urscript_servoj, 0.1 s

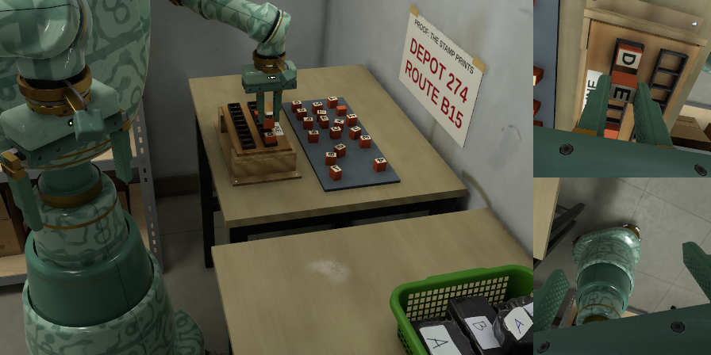R joints 102 46 -99 115 -118 103 -144, 411 -193 354, 0 0 -100, 0 -100 0, 110. L joints -36 34 18 129 74 -112 10, 193 395 120, 1 0 -100, -59 -81 -1, 23. Torso joints 429. Base. Camera 906 -446 760, -52 61 -59, 75 66 2
servoj([1.7842, 0.8093, -1.7237, 2.0047, -2.0519, 1.7982, -2.5191]) # right
rq_move(0) # right
servoj([-0.6285, 0.5965, 0.3107, 2.2596, 1.2850, -1.9500, 0.1697]) # left
rq_move(202) # left
set_torso([0.429])
set_base([0.000, 0.000, 0.0000])

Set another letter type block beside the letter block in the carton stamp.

servoj([-0.6309, 0.5940, 0.3076, 2.2621, 1.2819, -1.9506, 0.1749]) # left
rq_move(255) # left
